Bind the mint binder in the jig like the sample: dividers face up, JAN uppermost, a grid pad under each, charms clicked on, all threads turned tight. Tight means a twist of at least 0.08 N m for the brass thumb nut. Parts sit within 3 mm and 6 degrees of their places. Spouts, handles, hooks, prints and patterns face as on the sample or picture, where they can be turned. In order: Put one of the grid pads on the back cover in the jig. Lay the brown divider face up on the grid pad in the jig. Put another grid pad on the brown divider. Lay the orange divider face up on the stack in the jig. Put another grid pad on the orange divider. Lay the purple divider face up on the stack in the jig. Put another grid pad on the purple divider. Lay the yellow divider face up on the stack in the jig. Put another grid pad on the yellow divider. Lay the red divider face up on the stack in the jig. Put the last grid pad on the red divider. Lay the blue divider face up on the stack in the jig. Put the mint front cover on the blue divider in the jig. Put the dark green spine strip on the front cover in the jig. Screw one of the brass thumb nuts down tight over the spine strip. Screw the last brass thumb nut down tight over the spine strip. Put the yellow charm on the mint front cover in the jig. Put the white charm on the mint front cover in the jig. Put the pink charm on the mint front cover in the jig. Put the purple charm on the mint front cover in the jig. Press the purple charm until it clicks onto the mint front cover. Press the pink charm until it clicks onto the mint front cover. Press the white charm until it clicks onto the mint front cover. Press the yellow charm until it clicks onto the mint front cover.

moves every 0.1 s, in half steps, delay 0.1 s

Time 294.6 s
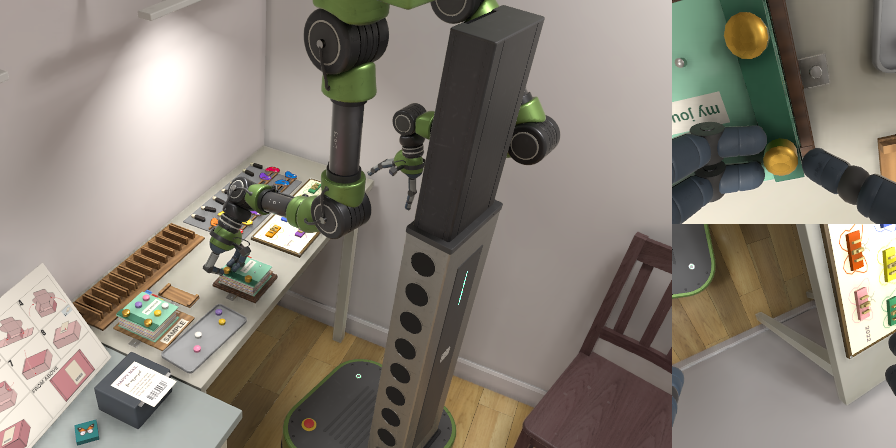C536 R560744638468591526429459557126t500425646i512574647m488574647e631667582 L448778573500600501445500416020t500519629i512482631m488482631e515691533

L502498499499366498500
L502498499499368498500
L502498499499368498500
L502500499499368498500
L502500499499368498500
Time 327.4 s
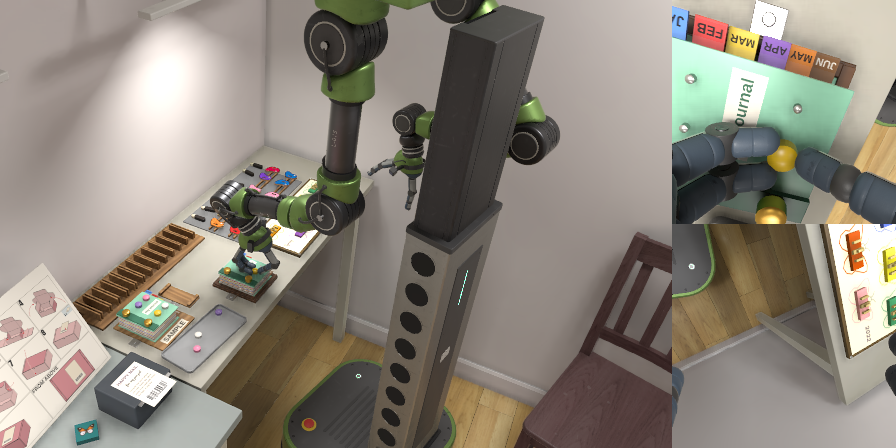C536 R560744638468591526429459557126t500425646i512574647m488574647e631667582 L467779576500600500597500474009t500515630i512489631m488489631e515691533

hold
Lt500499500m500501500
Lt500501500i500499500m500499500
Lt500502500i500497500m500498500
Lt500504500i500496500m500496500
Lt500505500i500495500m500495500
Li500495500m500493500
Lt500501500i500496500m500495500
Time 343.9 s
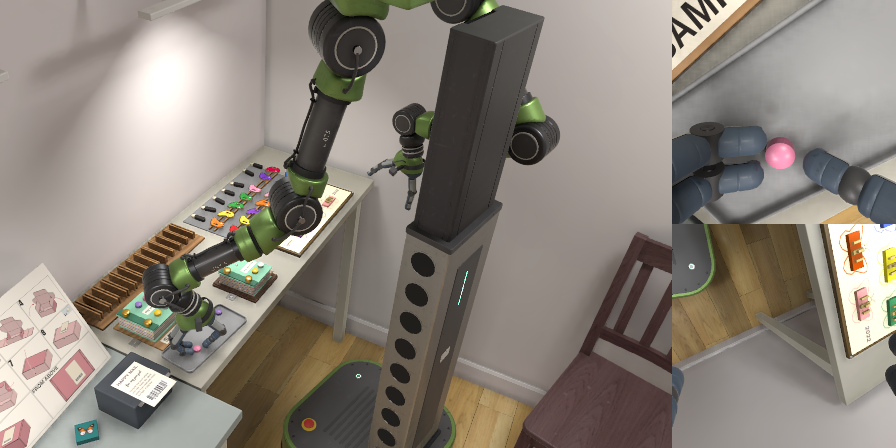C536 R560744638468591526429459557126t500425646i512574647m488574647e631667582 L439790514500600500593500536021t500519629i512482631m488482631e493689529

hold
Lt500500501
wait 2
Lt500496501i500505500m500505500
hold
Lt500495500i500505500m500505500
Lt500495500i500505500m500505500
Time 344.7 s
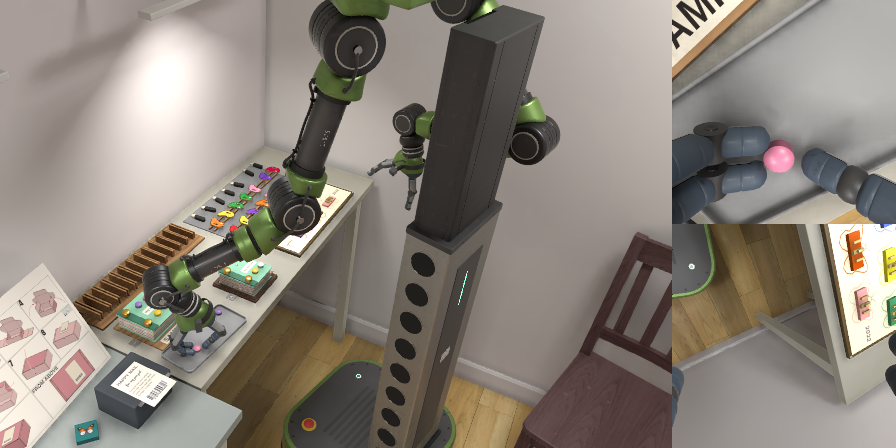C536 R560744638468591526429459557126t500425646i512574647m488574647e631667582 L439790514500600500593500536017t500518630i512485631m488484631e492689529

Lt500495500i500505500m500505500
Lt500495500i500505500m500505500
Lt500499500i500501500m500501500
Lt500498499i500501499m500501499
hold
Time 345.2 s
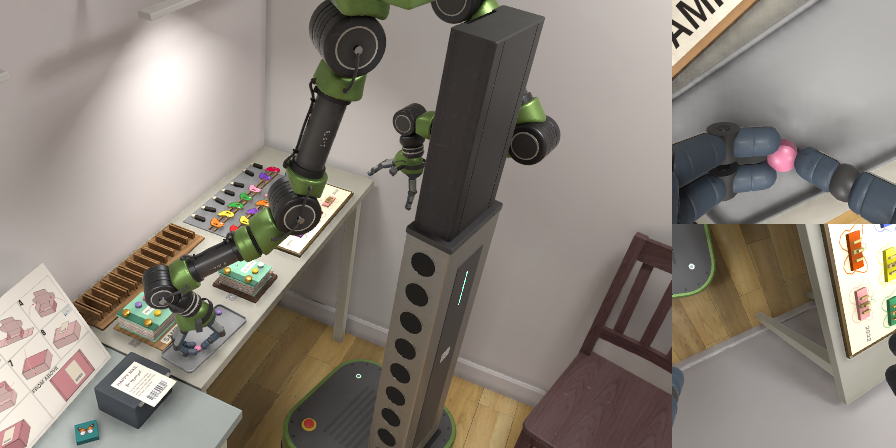C536 R560744638468591526429459557126t500425646i512574647m488574647e631667582 L439790514500600500593500536009t500515630i512489631m488489631e492689529

hold
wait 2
L500498500
L500490500
L498474501
L499450503
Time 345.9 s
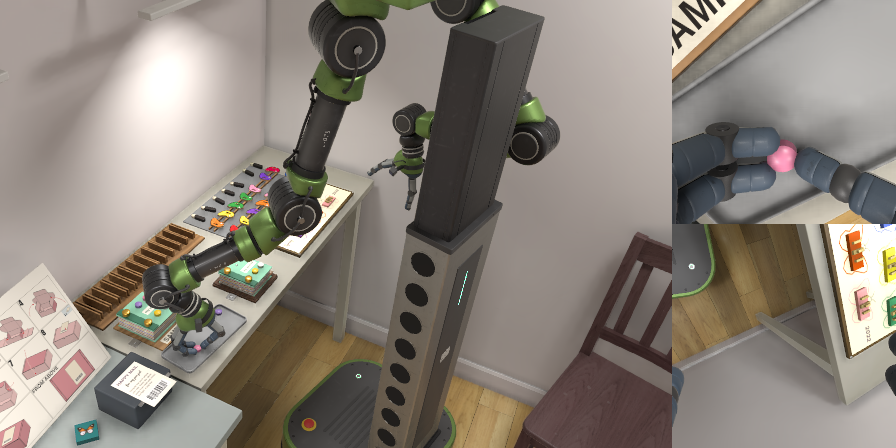C536 R560744638468591526429459557126t500425646i512574647m488574647e631667582 L439790514500600500593500536009t500515630i512489631m488489631e493689529

L498438521499506503500
L493438556499516506500
L487452594498526508500
L486468621498532508500
L489480636500536507500
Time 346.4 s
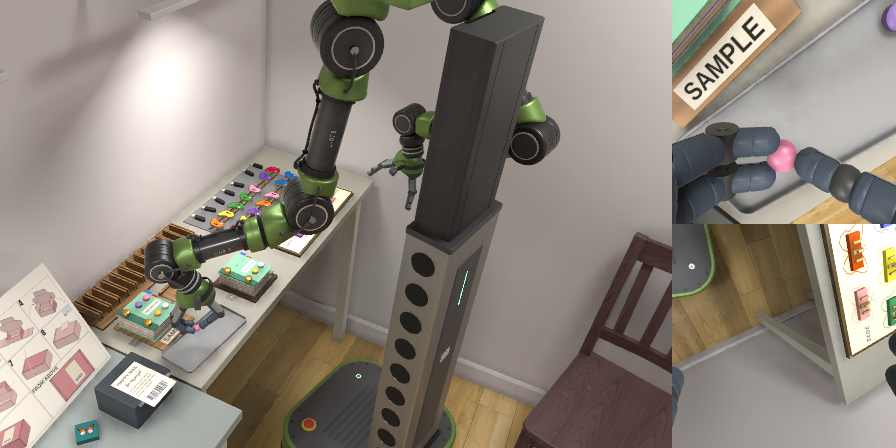C536 R560744638468591526429459557126t500425646i512574647m488574647e631667582 L437778526496600499597504525009t500515630i512489631m488488631e501691533

L498488642501538504500
L510490644502540503500
L521490643502540503500
L534490641502540503500
L545490639504540502500
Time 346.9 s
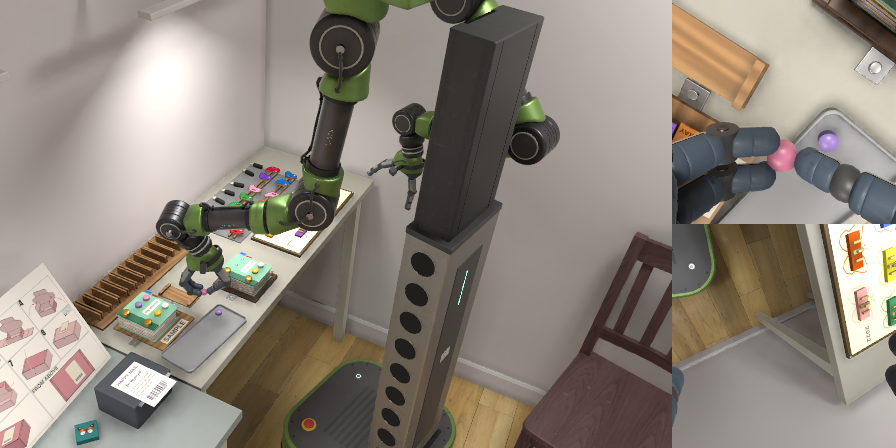C536 R560744638468591526429459557126t500425646i512574647m488574647e631667582 L438776552493600500600507500009t500515630i512489631m488488631e504691536

L554488635504540502500
L563488629503540501500
L569490618503538501500
L569492603503534501500
L559498578503528498500
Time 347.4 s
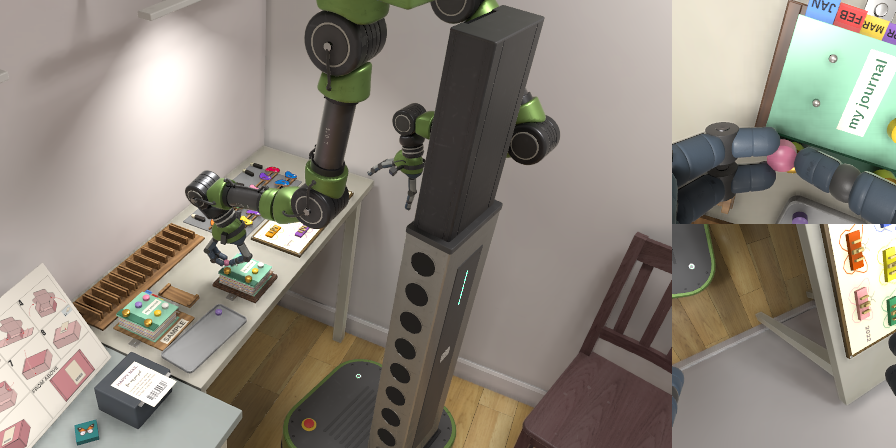C536 R560744638468591526429459557126t500425646i512574647m488574647e631667582 L451774581492600503595508471009t500515630i512489631m488488631e507691538

L540508550501520494500
L521512527498512494500
hold
hold
L501502502
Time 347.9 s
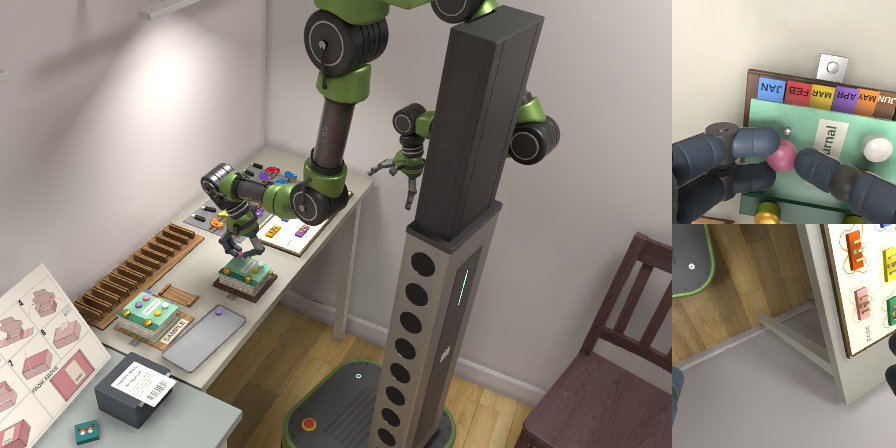C536 R560744638468591526429459557126t500425646i512574647m488574647e631667582 L456775587495600503592506462009t500515630i512489631m488489631e506691540

hold
hold
L505506504498500497500
L507512507495500493500
L506516508494502492500
L505516507
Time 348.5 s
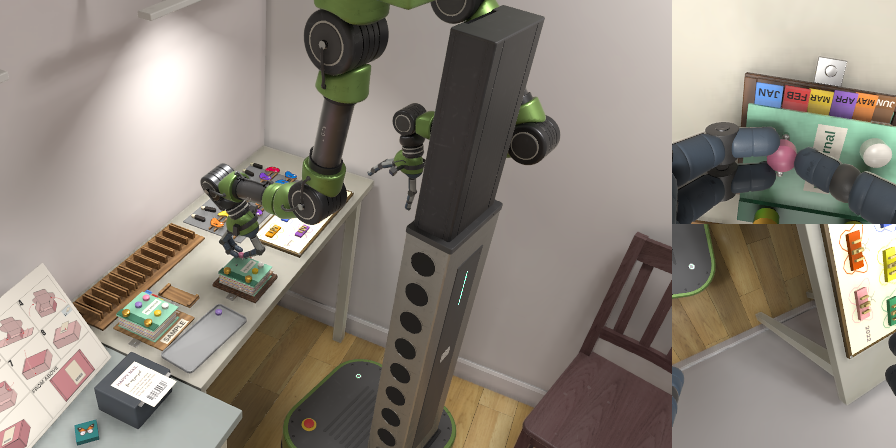C536 R560744638468591526429459557126t500425646i512574647m488574647e631667582 L457776588497600502592504462009t500515630i512489631m488488631e505691542

L502514503
L503512501499500498500
L502508499
hold
hold
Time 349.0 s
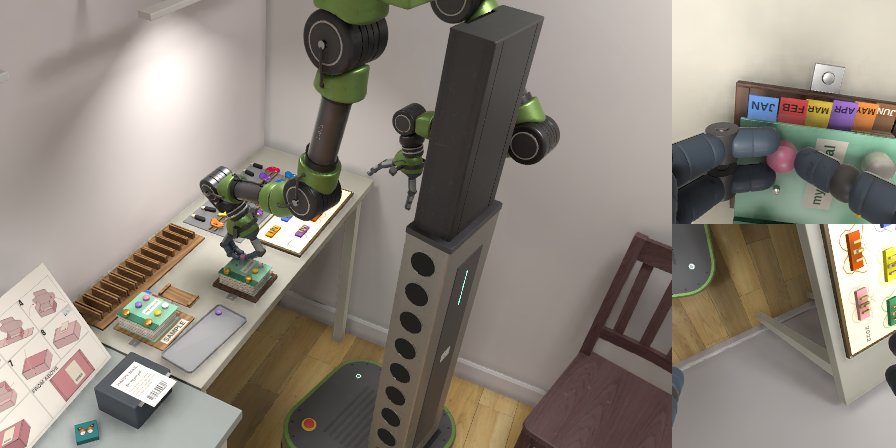C536 R560744638468591526429459557126t500425646i512574647m488574647e631667582 L458779589500600500592500461009t500515630i512489631m488488631e502690544

hold
Lt500499499
Li500501500m500501500
Lt500501500i500499500m500499500
Lt500502500i500497500m500498500
Lt500504500i500496500m500496500
Lt500505500i500495500m500495500
Li500495500m500495500
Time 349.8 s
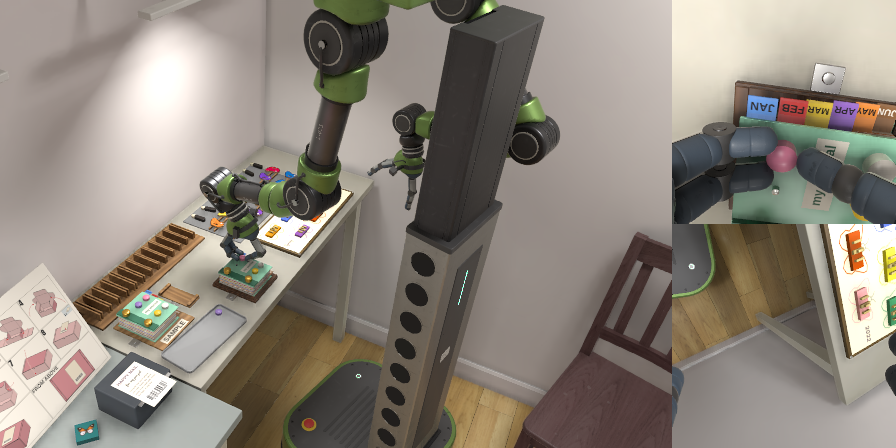C536 R560744638468591526429459557126t500425646i512574647m488574647e631667582 L458779589500600500592500462013t500516629i512487631m488487631e502690544

Lt500502500i500496500
L500498500
L502486499502500503500
L501474497505498507500
L496466488507488510500
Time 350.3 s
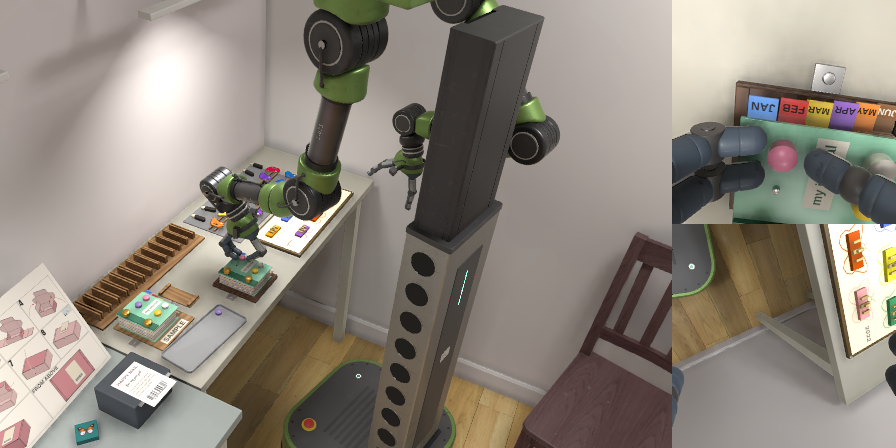C536 R560744638468591526429459557126t500425646i512574647m488574647e631667582 L457779589499600500592501462021t500520629i512482631m488482631e502690544

L491466477507478510500
L482476464503466505500
L475490454499460498500
L471500447497456495500
L472506446497454492500
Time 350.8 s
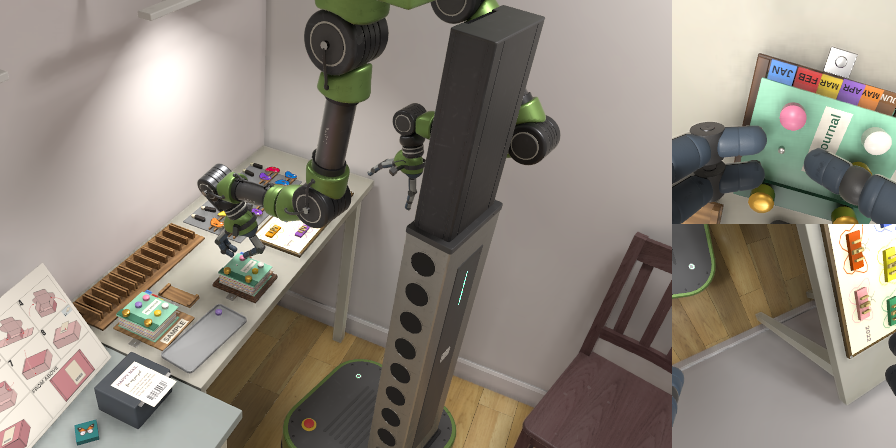C536 R560744638468591526429459557126t500425646i512574647m488574647e631667582 L455773584494600503597506477021t500520629i512482631m488482631e507691539

L474506445498452497500
L480506446499452498500
L484504445500452500500
L484504445500452500500
L487502446500452500500
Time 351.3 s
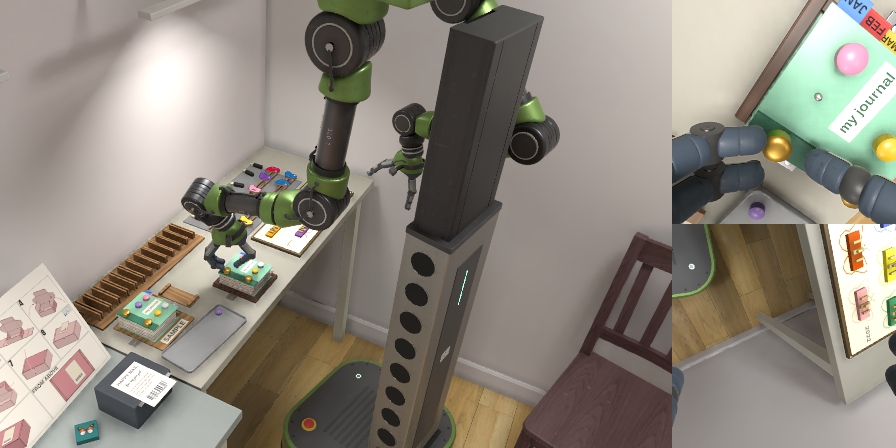C536 R560744638468591526429459557126t500425646i512574647m488574647e631667582 L449775572497600500599503514021t500520629i512482631m488482631e509691537

L490504446498452501500
L491502448500452500500
L494502449500452500500
L495502450500452500500
L498502451500452500500
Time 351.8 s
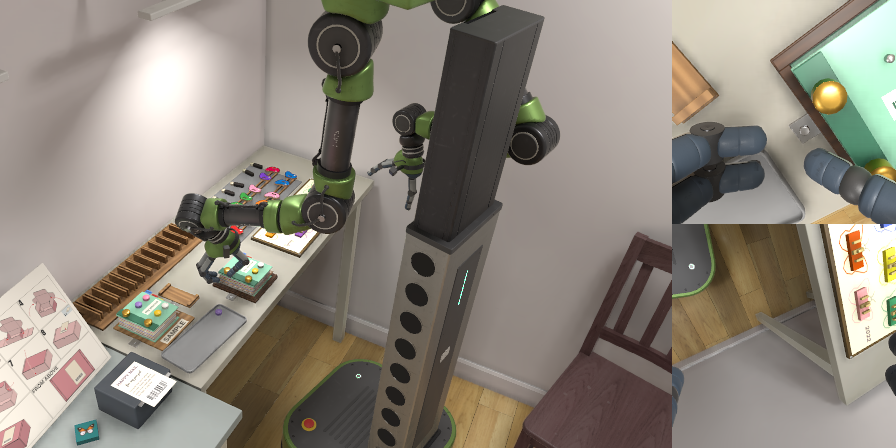C536 R560744638468591526429459557126t500425646i512574647m488574647e631667582 L447775561498600499589502546021t500520629i512482631m488482631e513691535

L498500451500452500500
L500500451502452499500
L503502452502454499500
L504508456501454497500
L504526463501462497500
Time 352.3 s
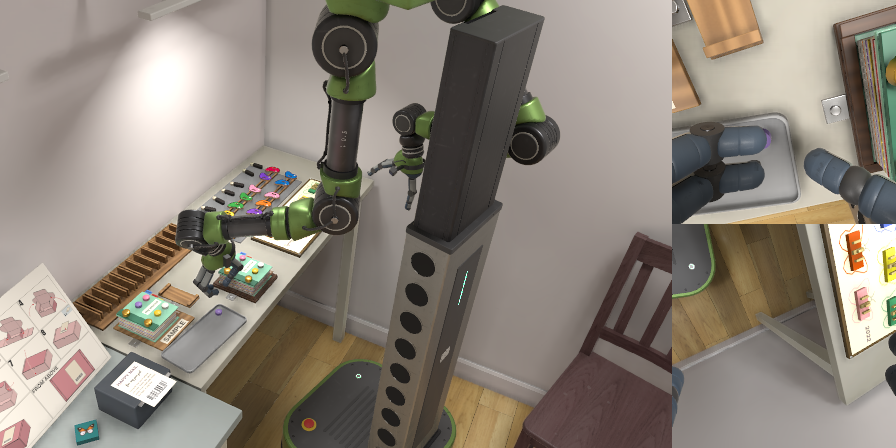C536 R560744638468591526429459557126t500425646i512574647m488574647e631667582 L447776551499600500568501573021t500520629i512482631m488482631e517691535

L504546471501470497500
L502554482502480499500
L500548490
L499532496
hold
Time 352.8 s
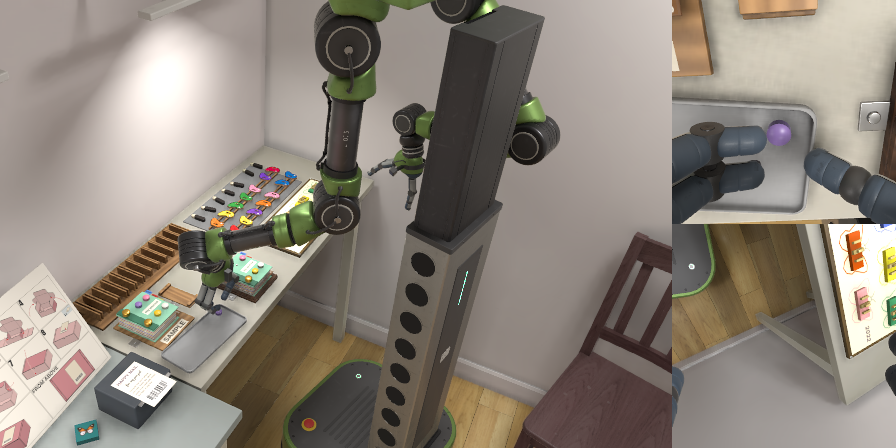C536 R560744638468591526429459557126t500425646i512574647m488574647e631667582 L447784546500600500554499584021t500520629i512482631m488482631e515691535

hold
hold
hold
L494506499
L487514495
L483516490
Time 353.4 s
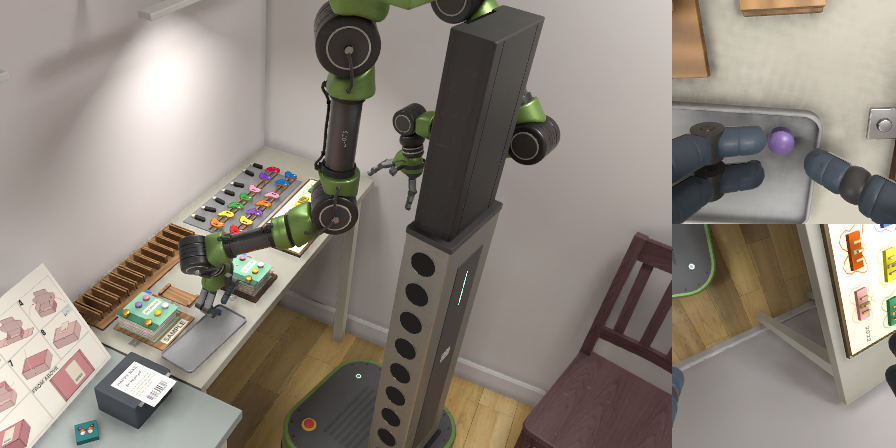C536 R560744638468591526429459557126t500425646i512574647m488574647e631667582 L447786546500600500554500584021t500520629i512482631m488482631e513691535

L484514484
L491508480
L497504478
L499500477
L500500478
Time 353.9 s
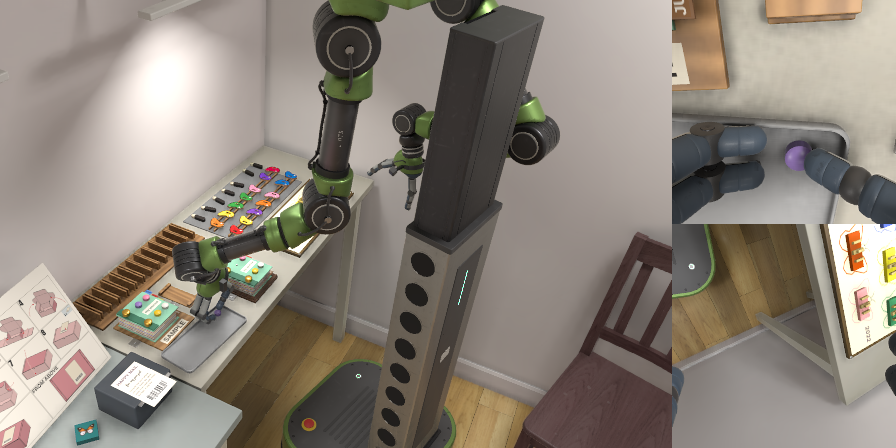C536 R560744638468591526429459557126t500425646i512574647m488574647e631667582 L444789543500600500554500584021t500520629i512482631m488482631e510691535

L501498484
L504496495
L512496506
L518496512
L517496510
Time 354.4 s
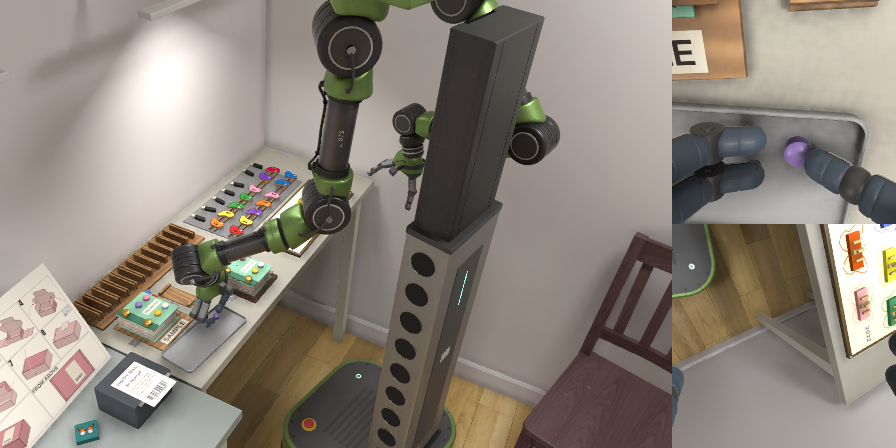C536 R560744638468591526429459557126t500425646i512574647m488574647e631667582 L445788541500600500554500584021t500520629i512482631m488482631e511691535

L512498506
hold
hold
hold
L497502502
L495506506
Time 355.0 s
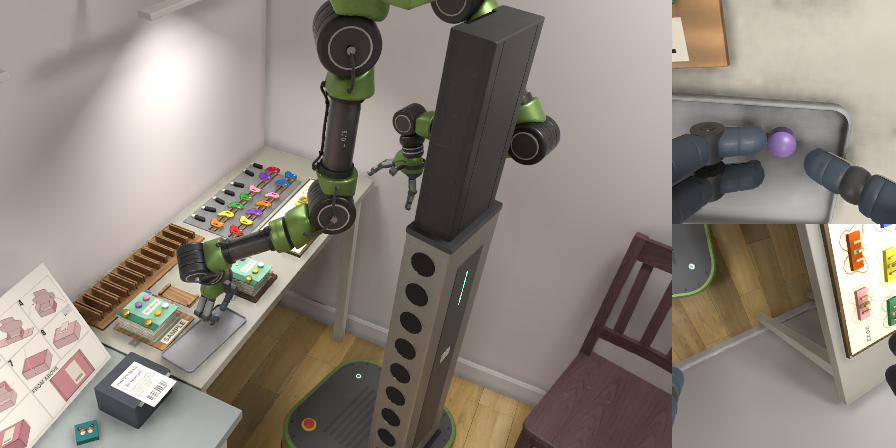C536 R560744638468591526429459557126t500425646i512574647m488574647e631667582 L447788542500600500554500584021t500520629i512482631m488482631e513691535

L495512506
L498516504
L500514500
hold
hold
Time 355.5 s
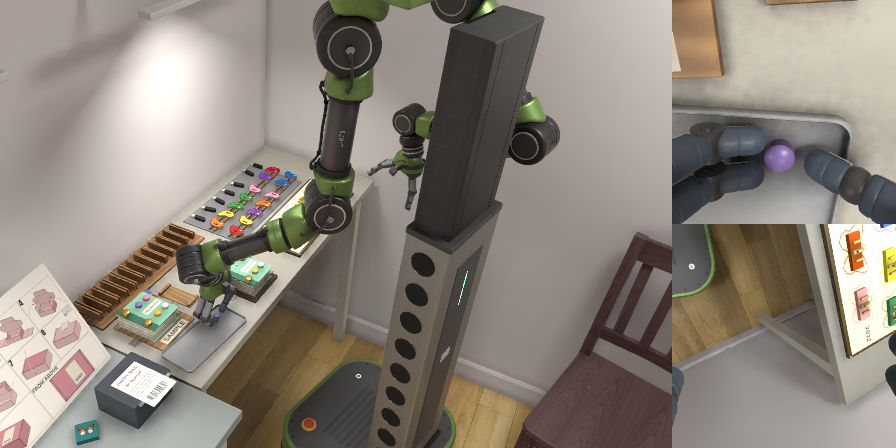C536 R560744638468591526429459557126t500425646i512574647m488574647e631667582 L446790543500600500554500584021t500520629i512482631m488482631e511691535

hold
Lt500496501i500505500m500505500
hold
Lt500496501i500505500m500505500
Lt500495500i500505500m500505500
Lt500495500i500505500m500505500
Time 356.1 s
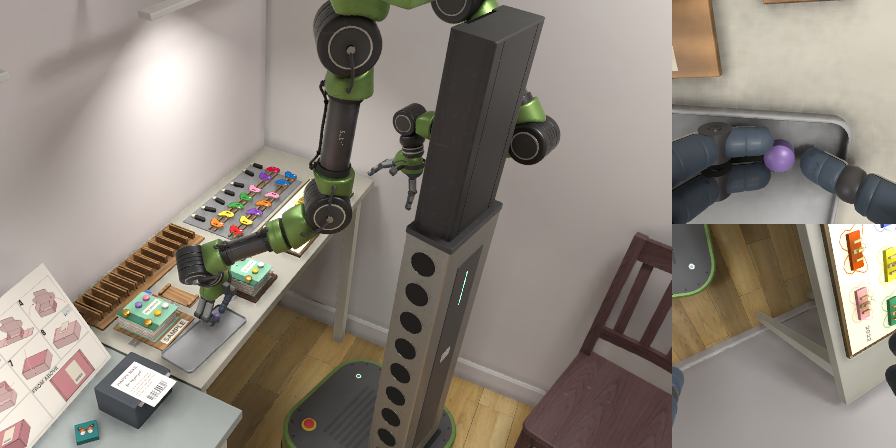C536 R560744638468591526429459557126t500425646i512574647m488574647e631667582 L446790543500600501554499584014t500517630i512486631m488486631e511691535

Lt500495500i500505500m500505500
Lt500500499i500501500m500503500
Lt500498499i500501499m500501499
Lm500501498
hold
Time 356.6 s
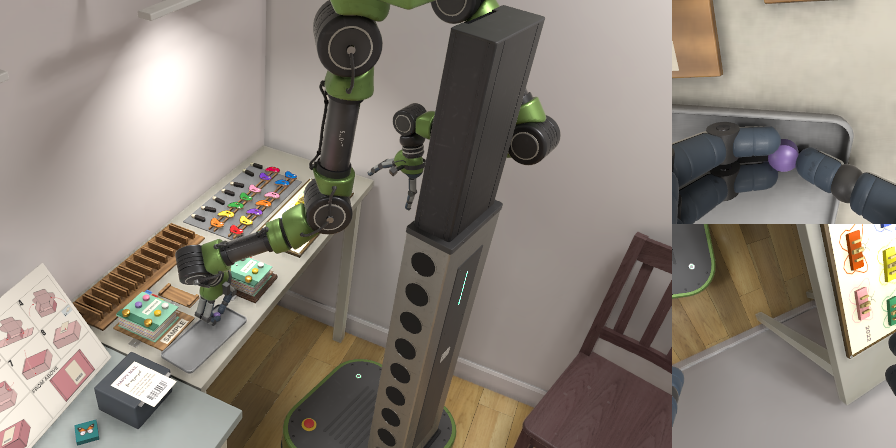C536 R560744638468591526429459557126t500425646i512574647m488574647e631667582 L446790543500600501554499584009t500515629i512489631m488489631e511691535

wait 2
L500500500
L499494498
L499484498
L500462500
L503442505500504500500
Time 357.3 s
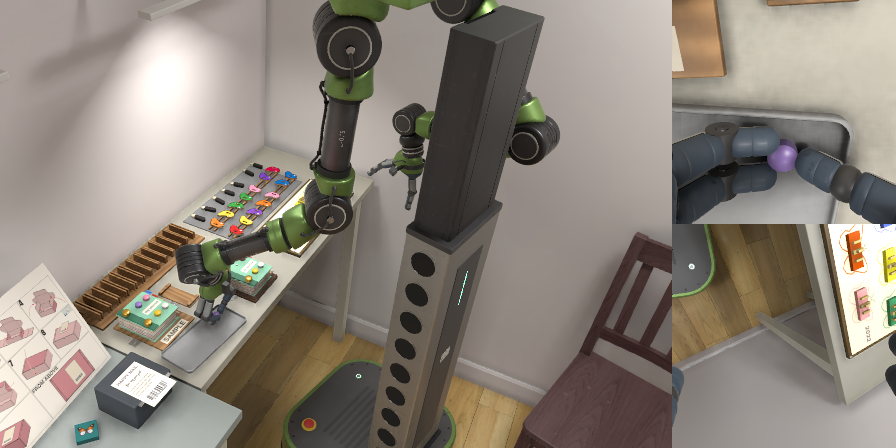C536 R560744638468591526429459557126t500425646i512574647m488574647e631667582 L446788542500600500554500584009t500515629i512489631m488489631e512691535

L506438520500516500500
L508444536500530500500
L510462549500542500500
L510476556500546500500
L509486559500550500500
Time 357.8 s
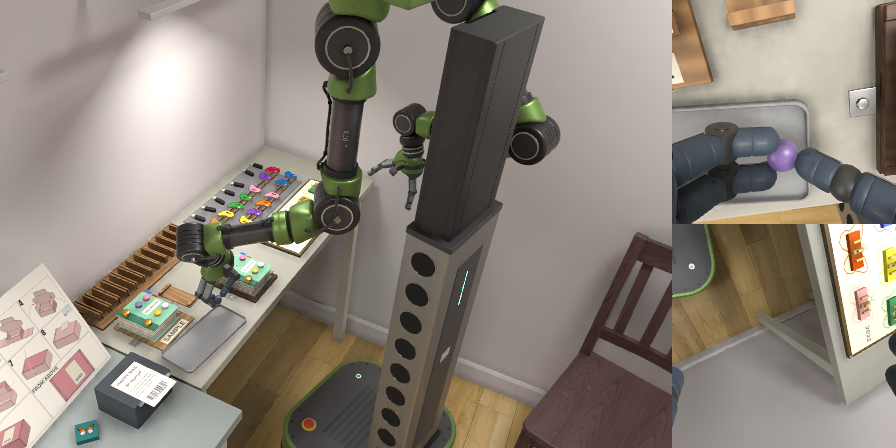C536 R560744638468591526429459557126t500425646i512574647m488574647e631667582 L447778548500600500567500574009t500515629i512489631m488489631e516691535

L510488561500550500500
L510490561500550500500
L512490560500550500500
L512492560500550500500
L511490558500550500500
